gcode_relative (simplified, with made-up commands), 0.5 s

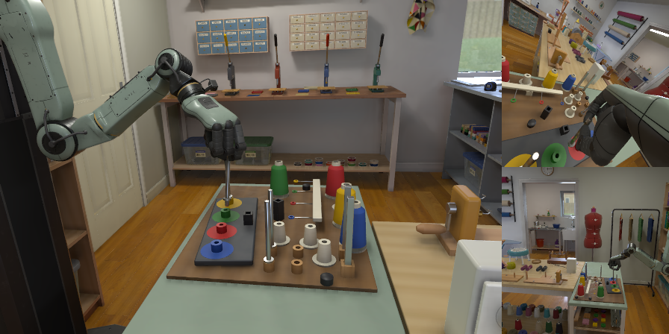R 545 47 1032, 10 -1 -99, 86 -49 10, 0, tips 23 44 128, 25 68 130, 9 53 76, -14 51 68. Camera 846 -699 1282, -30 90 -31, 95 30 -4

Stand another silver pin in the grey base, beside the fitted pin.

G91 G1 X-14.7 Y4.9 Z-10.1 A-1.0 B0.4 C12.8 S0.0
